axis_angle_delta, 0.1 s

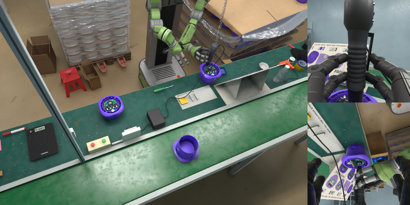R 484 -142 245, 15 58 -80, -97 25 -1, 126, tips 18 -74 147, 18 74 147, -18 74 147, -18 -74 147. L 530 55 217, 91 36 22, 37 -93 2, 36, tips 19 25 152, 18 -26 149, -18 -26 145, -18 18 146. Base. Camera 1423 -847 1400, -47 27 -84, 38 92 8

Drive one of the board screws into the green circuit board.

right position: 0.0 0.0 0.0; thumb: 0.0 0.0 0.0; index: 0.0 0.0 0.0; middle: 0.0 0.0 0.0; ring: 0.0 0.0 0.0
left position: 0.0 0.1 0.6; rotation: -0.99 -0.15 0.08 0.5; gripper: 2.1; thumb: 0.0 -2.0 -0.5; index: 0.0 1.7 -0.4; middle: 0.0 4.8 -2.8; ring: 0.0 -4.7 -3.4
base: 0.0 0.0 0.0
